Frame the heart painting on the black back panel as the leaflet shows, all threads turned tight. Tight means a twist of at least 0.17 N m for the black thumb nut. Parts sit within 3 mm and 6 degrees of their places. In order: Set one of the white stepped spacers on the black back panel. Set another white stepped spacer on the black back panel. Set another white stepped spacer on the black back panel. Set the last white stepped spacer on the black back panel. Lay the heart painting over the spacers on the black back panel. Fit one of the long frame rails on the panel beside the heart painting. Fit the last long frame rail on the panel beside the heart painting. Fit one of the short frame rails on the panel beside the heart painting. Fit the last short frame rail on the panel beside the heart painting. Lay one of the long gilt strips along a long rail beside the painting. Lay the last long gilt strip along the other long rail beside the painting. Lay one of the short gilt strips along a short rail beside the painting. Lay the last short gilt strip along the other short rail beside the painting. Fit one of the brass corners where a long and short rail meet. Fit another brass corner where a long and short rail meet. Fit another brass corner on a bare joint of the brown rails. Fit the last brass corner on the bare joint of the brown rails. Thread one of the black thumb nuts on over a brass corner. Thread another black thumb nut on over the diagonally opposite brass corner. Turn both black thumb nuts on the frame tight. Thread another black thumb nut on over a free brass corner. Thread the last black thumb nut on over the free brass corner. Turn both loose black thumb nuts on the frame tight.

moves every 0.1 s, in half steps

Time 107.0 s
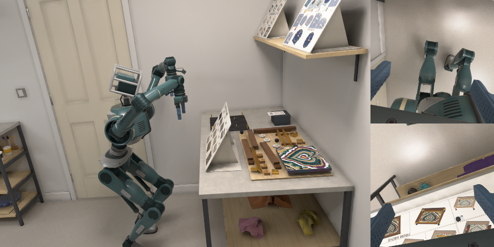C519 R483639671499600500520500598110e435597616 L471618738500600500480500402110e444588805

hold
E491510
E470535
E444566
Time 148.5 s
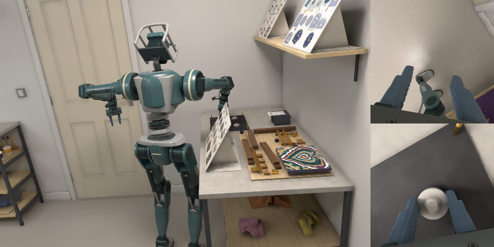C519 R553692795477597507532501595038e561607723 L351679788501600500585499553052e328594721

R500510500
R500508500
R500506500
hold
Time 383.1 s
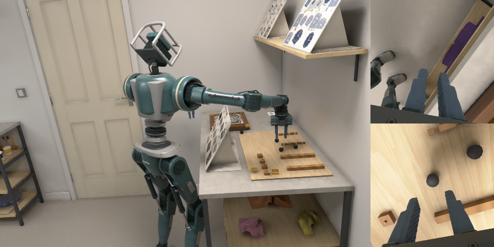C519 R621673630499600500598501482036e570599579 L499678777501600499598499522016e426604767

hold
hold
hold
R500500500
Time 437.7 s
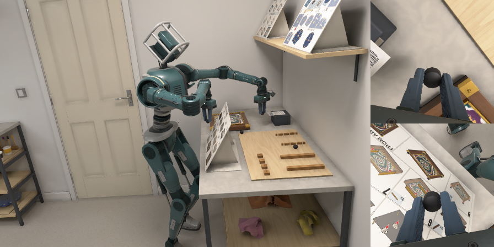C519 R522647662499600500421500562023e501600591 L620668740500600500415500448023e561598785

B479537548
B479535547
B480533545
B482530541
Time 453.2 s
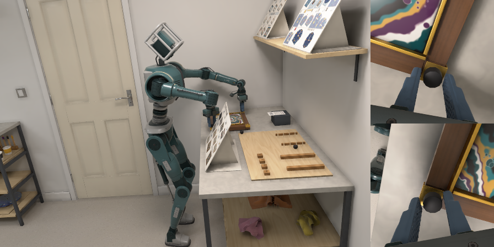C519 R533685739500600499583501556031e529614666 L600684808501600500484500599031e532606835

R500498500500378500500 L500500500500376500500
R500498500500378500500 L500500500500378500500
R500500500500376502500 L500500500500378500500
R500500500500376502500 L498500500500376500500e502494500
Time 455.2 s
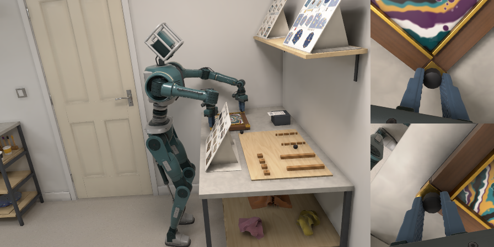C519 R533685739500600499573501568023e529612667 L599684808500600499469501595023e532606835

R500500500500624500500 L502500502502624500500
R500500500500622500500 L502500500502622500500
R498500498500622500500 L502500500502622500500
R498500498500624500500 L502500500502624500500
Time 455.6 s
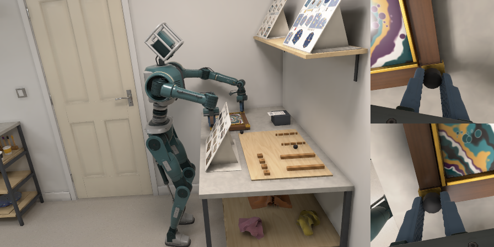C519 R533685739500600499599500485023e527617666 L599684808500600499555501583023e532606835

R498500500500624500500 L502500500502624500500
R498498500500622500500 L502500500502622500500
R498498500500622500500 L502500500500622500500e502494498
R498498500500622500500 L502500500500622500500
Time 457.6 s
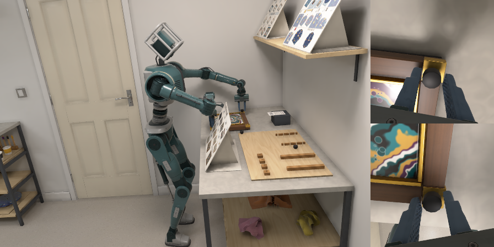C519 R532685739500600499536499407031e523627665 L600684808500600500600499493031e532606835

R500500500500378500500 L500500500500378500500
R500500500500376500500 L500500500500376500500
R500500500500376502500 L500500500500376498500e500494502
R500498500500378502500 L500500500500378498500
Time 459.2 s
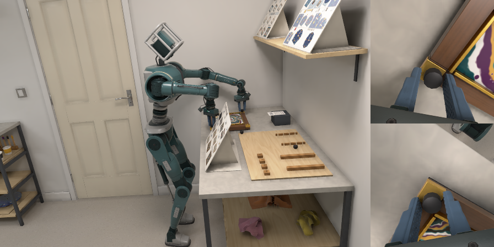C519 R532685739500600499427500569031e531604669 L600684808500600499407500463031e532606835

R500500500500386500500 L500500500500386500500
R500500500498426500500 L500500500500426500500
R500500500498472500500
L500500500500496500500
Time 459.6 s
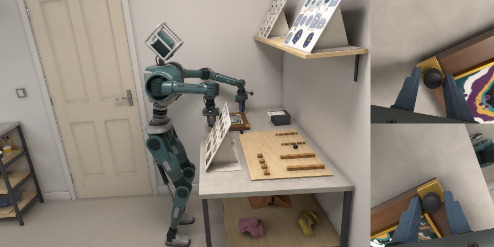C519 R532685739500600499405500530031e532602670 L600684808500600500432500427031e532607835

hold
R500500500500506500482 L500500500500506500482
R500500500502532500500 L500500500500530500500
R502498500502562500500 L500500500500560500500
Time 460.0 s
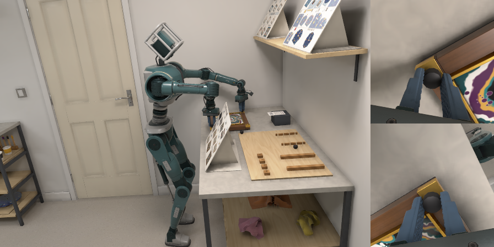C519 R533685739500600500411500545023e532602670 L599684808500600499422500438024e532607835

R500498500500592500500 L500500502500592500500
R500498500500612502500 L500500502500612500500e502492500
R500498500500622502500 L500500502500622500500
R500498500500622500500e495524491 L502500502500622500500
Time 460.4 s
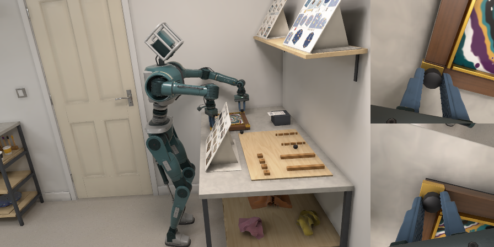C519 R533685739500600499471501596023e531605669 L599684808500600499401500514023e532606835

R500498500500624500500 L502500502500622500500
R500498500500622500500 L502500502500622500500
R500498500500622500500 L502500502502624500500
R500498500500622500500 L502500502502624500500
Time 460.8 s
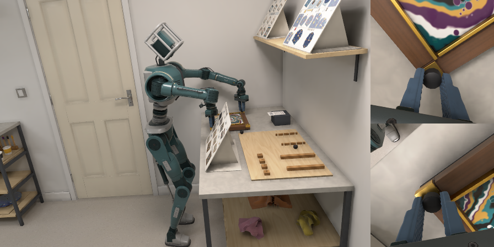C519 R533685739500600499556501583023e530610667 L599684808500600499449501586023e532606835

R500498500500624500500 L502500502502624500500
R500498500500624500500 L502500500502622500500
R500498500500622500500 L502500500502622500500
R500498500500622500500 L502500500500624500500
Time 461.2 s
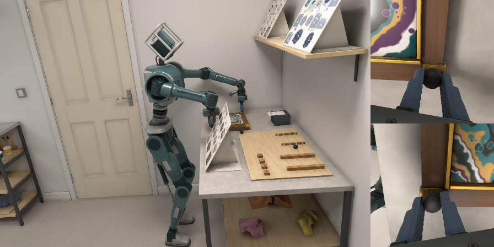C519 R533685739500600499600501508023e528616666 L599684808500600499535501594023e532606835

R500498500500622500500 L502500500500622500500
R500498502500624500500 L502500500502622500500e504492497
R500498502500624500500 L502500500500622500500
R500498502500624500500 L502500500500624500500
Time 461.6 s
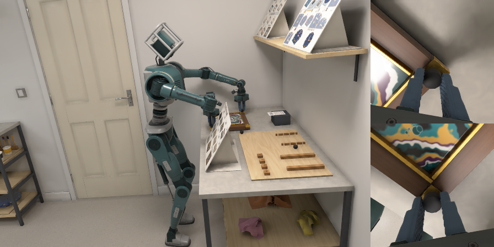C519 R533685739499600499568500426023e526622665 L599684808500600499595500531023e532605835

R500498502500622500500 L502500500500624500500
R500498502500622500500 L502500498500624500500
R500498502500622500500 L502500498500624500500
R500496502500624500500e478540503 L500500498500624500500
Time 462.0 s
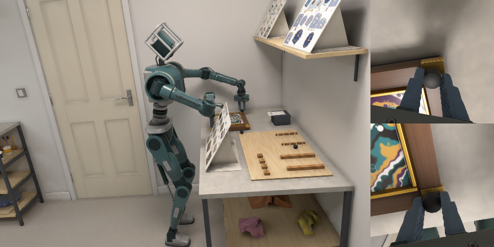C519 R533685739499600499485499401023e522628665 L600684808500600499583500445023e532606835

R500496502500624500500 L500500500500624500500
R500496502500622500500 L500500500500622500500
R500496502500622500500 L500500500500622500500
R500496502500610500510 L500500500500610500510
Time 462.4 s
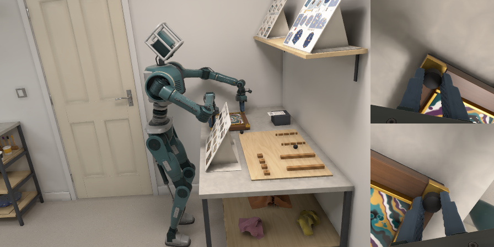C519 R533685739500600499414499449024e517637666 L600684808500600499510499401023e532606835

R500496502500542500508 L500500500500542500508
R500500500500466500500 L500500500500468500500
R500502500500414500500 L500502500500414500500e500494500
R500502498500388500500 L500500500500388500500
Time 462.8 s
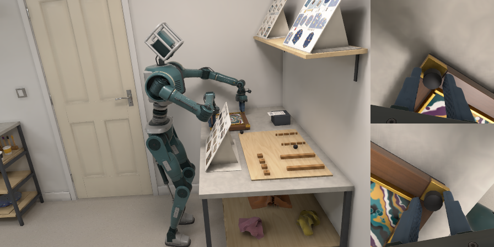C519 R533685739500600500432500427031e518636666 L600684808500600499537499407031e532606835

R498500500500378500500 L500498500500378500500
R498500500500378500500 L500500500500378500500
R498500500500378500500 L500502500500378500500
R500500500500376500500 L500500500500376500500
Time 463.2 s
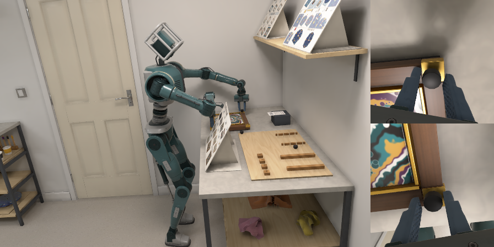C519 R532685739500600499515499401031e523628665 L600684808500600500596500472031e532606835

R500500500500378500500 L500500500500378500500
R500500500500378500500 L500500500500378500500
R500500498500376500500 L500500500500376498500
R500500498500376500500 L500500500500376498500e500494502
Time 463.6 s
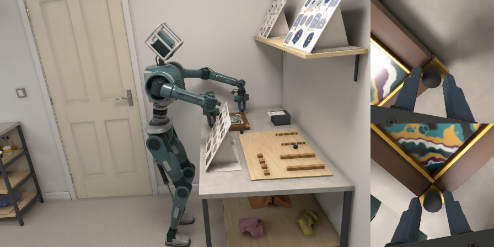C519 R533685739500600499587500450031e526621665 L600684808500600500582500557031e532606835

R500500500500378500500 L500500500500378500500
R500500500500378500500 L500498500500378500500
R500500500500378500500 L500500500500378500500
R500500500500378500500 L500500500500378500500
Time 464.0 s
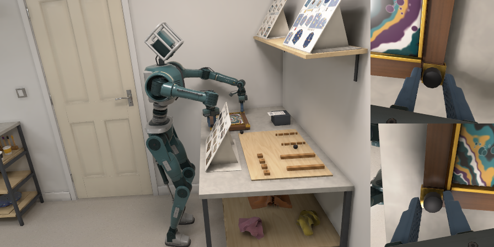C519 R533685739500600500593500536031e528614666 L600684808500600499507501600031e532606835

R500500500500378500500 L500500500500378500500
R500500500500378500500 L500500500500378500500
R500500500500378500500 L500500500500376500500
R500500500500378500500 L500500500500376500500
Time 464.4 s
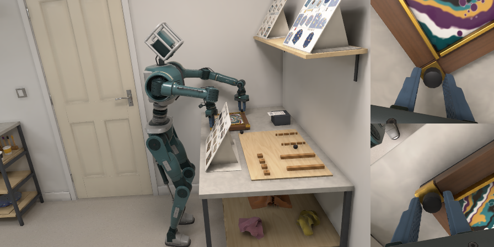C519 R533685739500600500530500595031e530609667 L600684808500600499426500567031e532607835

R500500500500378500500 L500500500500378500500e502496500
R500498500500378500500 L500500500500378500500
R500500500498376500500 L500500500500376498500
R500500500500376500500 L500500500500378500500
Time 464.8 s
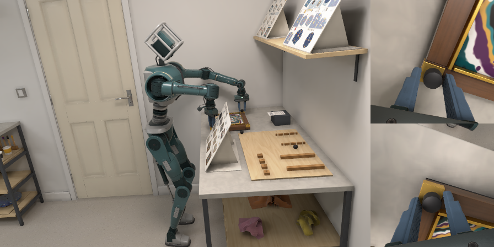C519 R533685739500600499444500583031e531605669 L600684808501600499401501484031e532606835

R500500500500376500500 L500500500500376500500
R502500500500390500482 L500500500500390500482
R500500500500458500500 L498500500500458500500
R500500500500534500500 L500500500500534500500
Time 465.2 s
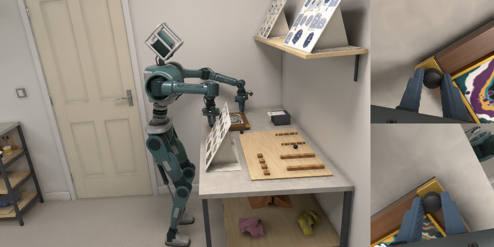C519 R533685739500600500411500545024e532602670 L599684808500600499422500438024e532607835

R500500500500588500500 L500500500500586500500
R500500500500612500500 L500500502500612500500
R500500500500620500500 L500500502500622500500
R500500500500622500500 L502500502502624500500e504492497
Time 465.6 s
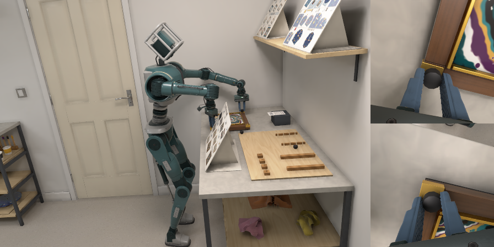C519 R533685739500600500471500596024e531605668 L599684808500600499401500514023e532607835

R500500500500622500500 L502500502502622500500
R498500500500624500500e493528493 L502500502500622500500
R498500500500624500500 L502500502500622500500
R498500500500624502500 L502500502502624500500
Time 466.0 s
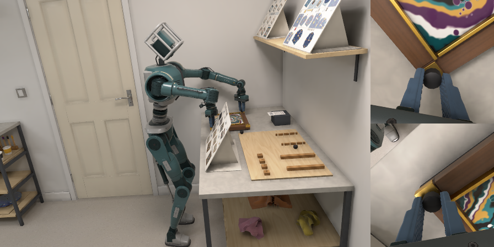C519 R533685739500600499557501582024e530610667 L599684808500600499449501586023e532606835

R498500500500622502500 L502500500502622500500
R498500500500622500500 L502500500502624500500
R498500502500622500500 L502500500502624500500
R498498502500624500500 L502500500502622500500
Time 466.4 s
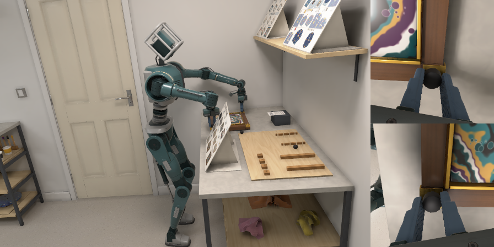C519 R533685739500600499600500508024e528615666 L599684808500600499535501594023e532606835

R498498502502624500500 L502500500500622500500
R498498502502622500500 L502500500500624500500
R500498502502622500500 L502500500500624498500
R500498502500618500500 L502500500500618500500
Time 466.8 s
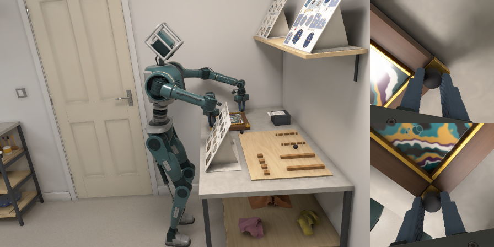C519 R533685739500600499568499427024e526621665 L599684808500600499595500532023e532606835

R500498502500590500500 L502500500500590500500
R500498502502560500500 L502500500500560500500
R500498502502544500500 L502500500500544500500
R500500500500484500500 L500500500500486500500
